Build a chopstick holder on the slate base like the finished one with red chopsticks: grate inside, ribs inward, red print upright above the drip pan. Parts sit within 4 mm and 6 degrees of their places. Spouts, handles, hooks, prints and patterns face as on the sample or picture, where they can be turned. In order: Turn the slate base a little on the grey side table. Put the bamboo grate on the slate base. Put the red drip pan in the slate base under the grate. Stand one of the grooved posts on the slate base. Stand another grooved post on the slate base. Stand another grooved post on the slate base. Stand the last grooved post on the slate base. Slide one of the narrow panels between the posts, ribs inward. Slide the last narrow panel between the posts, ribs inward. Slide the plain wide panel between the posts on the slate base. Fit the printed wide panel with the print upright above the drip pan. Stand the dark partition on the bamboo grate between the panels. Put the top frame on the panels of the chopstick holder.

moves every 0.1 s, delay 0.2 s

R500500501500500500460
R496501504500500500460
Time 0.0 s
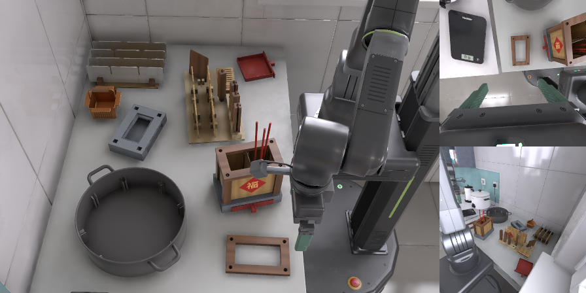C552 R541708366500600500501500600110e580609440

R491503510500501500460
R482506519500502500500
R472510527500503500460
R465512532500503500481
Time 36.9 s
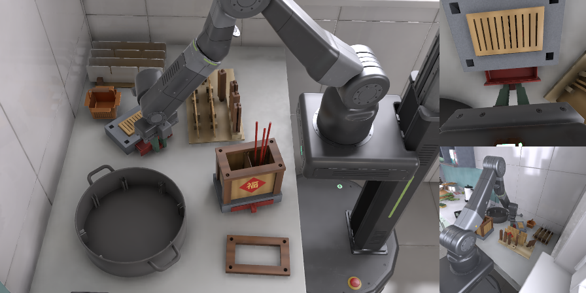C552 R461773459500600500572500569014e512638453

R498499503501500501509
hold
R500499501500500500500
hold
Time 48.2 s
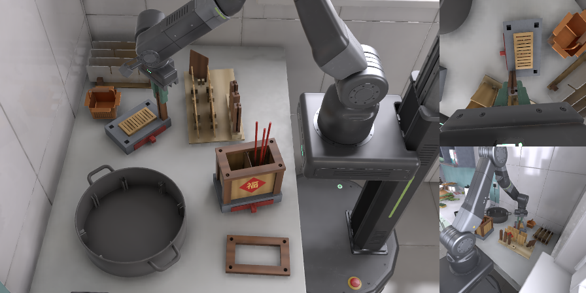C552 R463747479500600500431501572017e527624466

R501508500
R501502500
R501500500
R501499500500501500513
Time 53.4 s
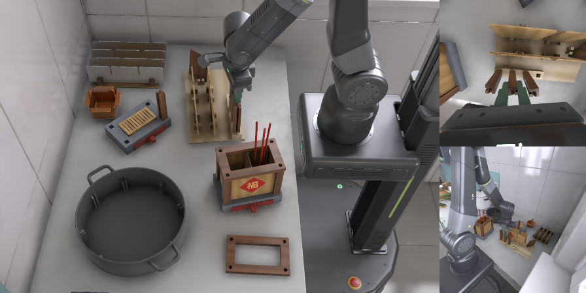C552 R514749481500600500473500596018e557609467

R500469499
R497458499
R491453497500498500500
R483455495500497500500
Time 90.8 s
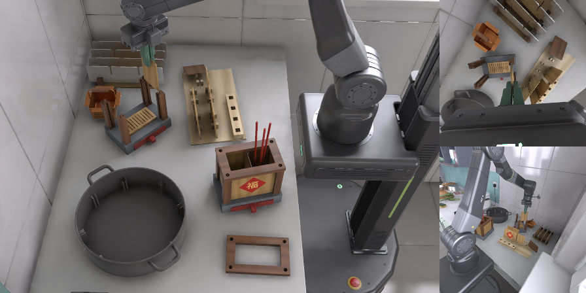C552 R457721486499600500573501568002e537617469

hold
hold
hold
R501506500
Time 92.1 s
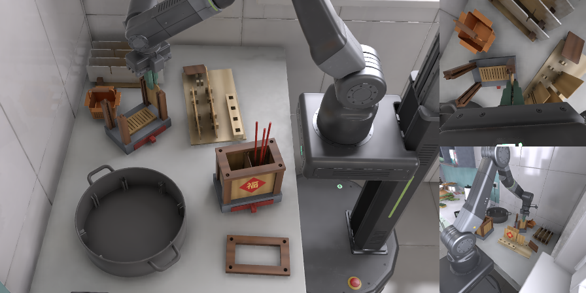C552 R457743486499600500573501568002e526624469

hold
hold
R501500500500500500513
hold
hold
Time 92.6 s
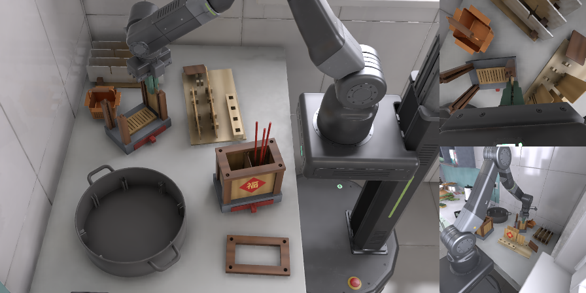C552 R457747486499600500573501568002e524626469

hold
R501499500
hold
hold
hold
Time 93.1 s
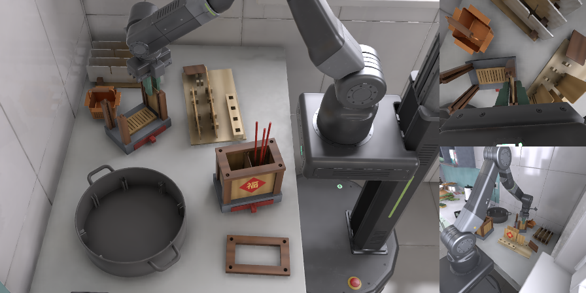C552 R457747486499600500573501568015e524626469

R501491499
R502483500500501500508
R509473504500504500500
R519469509500508500500
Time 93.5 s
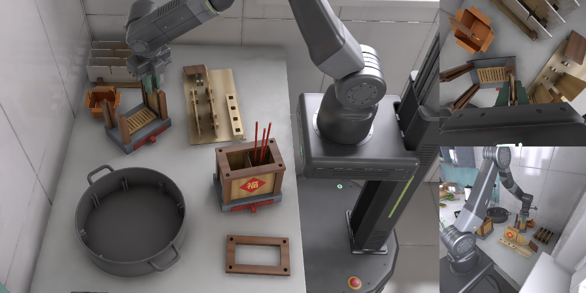C552 R457744486499600500573501568015e525625469

R532478516500513500500
R542492521500518499500
R546499523500520499500
R547500523500521499500
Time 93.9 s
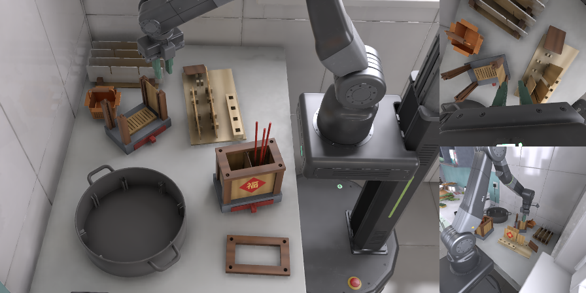C552 R467734492499600500583501556023e536618471

R547501522500521499500
R544504521501519499500
R534514516501514500500
R522524510500509500500
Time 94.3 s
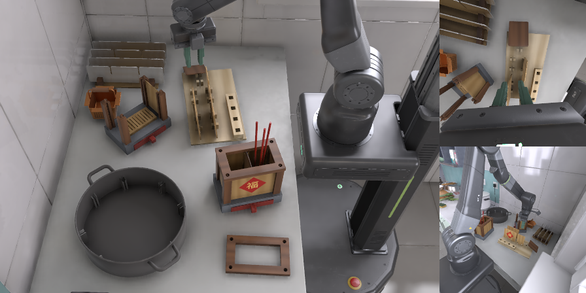C552 R488735502500600500596500527023e548613475

R510522505500505499500
R503514501
R501507499
hold
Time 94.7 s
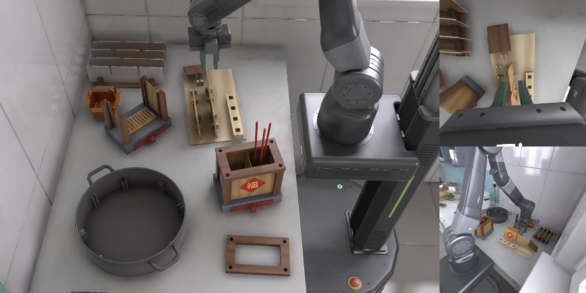C552 R496744506500600500599500515023e547613478

hold
hold
R499506499
R498513499
R499517499
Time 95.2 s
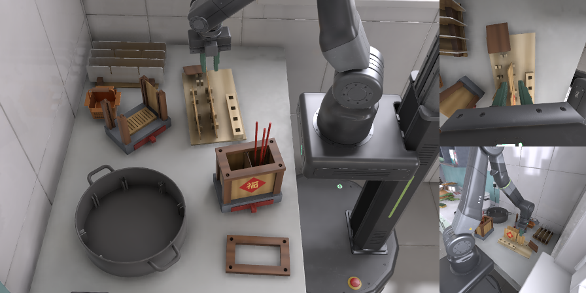C552 R496745506500600500599500515023e546614478

R501517500
R502512500
R502506500
hold
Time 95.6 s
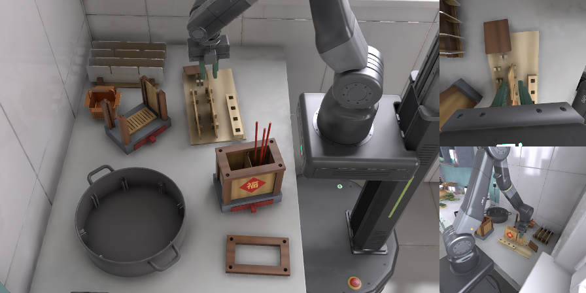C552 R495753506501600500599499515023e540617479

hold
R501499499500500501477
hold
R501500500500500500500
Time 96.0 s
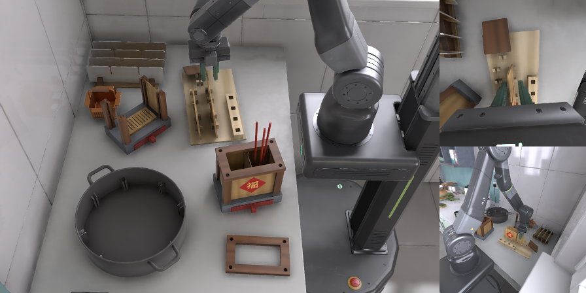C552 R495753506500600500599500515023e538617479

R501500500
hold
hold
hold
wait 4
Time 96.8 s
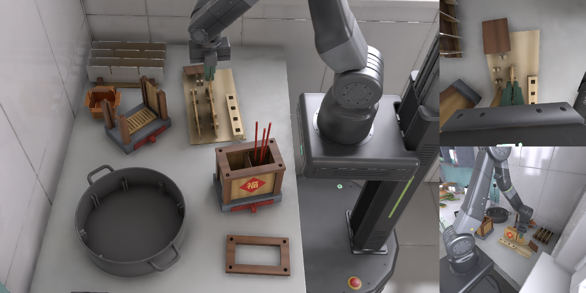C552 R495753506500600500599500515002e539617479

R500500500
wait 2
R501492500
R501482500
R501467499
R500455499
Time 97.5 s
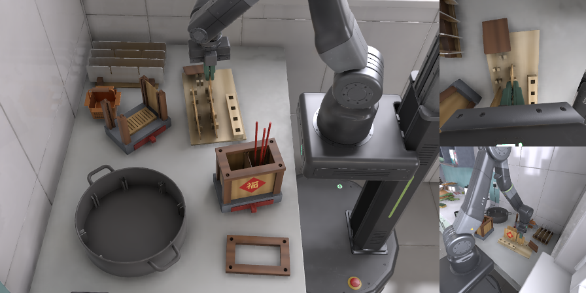C552 R495752506500600500599500515002e540617479

R500448499
R498447498500499500500
R490451492500497500500
R480457486500494499500
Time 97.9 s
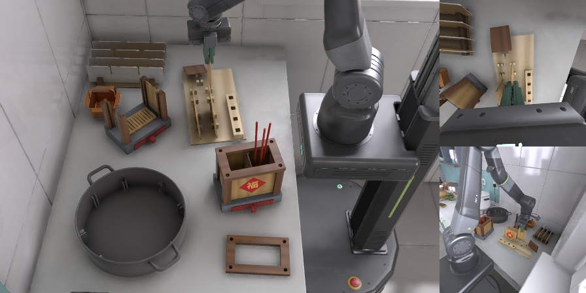C552 R495734506500600500599500515002e554610476

R469470479500491499500
R460484473500489500500
R456494471500488500500
R456499470499487500500
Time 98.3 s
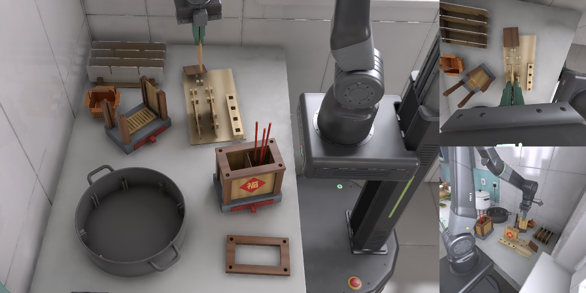C552 R487715500500600500597499524002e560608472

R456500470499487501500
R456500471500488501500
R456500471500488501500
R456500470499487501500
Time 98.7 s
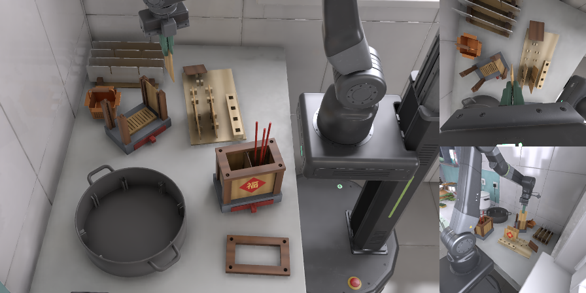C552 R467714486501600500591499542002e547613469

R457500470499487501500
R458500471500488500500
R462504475500489500500
R469509480500491501500
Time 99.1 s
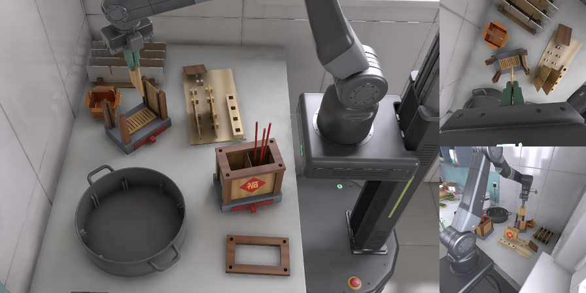C552 R447714473500600500581500559002e532620464

R483511488500495501500
R496511496
R501507500
hold
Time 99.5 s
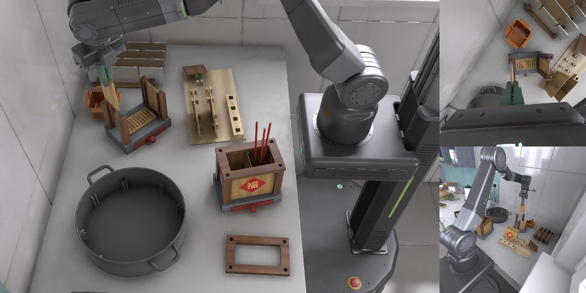C552 R434718463500600500572499569002e521628459

R501500501
hold
hold
hold
hold
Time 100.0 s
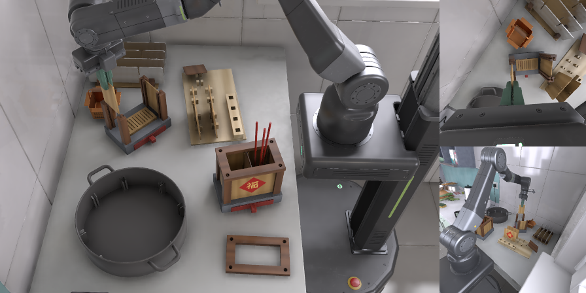C552 R434720464500600500572500569002e520629459

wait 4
R502501500
R502503500
R502504500
R501505500
R501505500
R501504500
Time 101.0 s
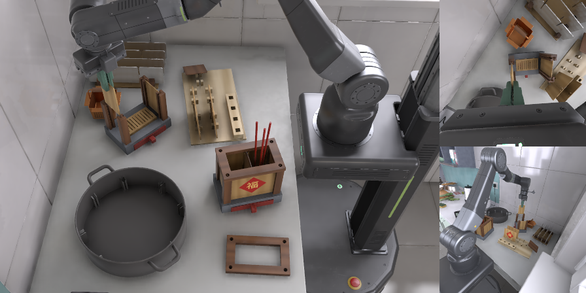C552 R434721464500600500572500569002e520629459

hold
hold
hold
R501505500
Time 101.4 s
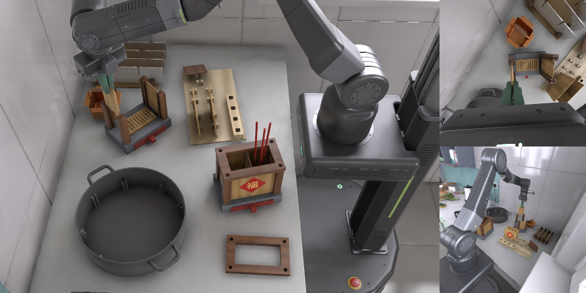C552 R434723463500600500572500569002e520629459

R501513500
R501523500
R501530500
R502534500
R501533500
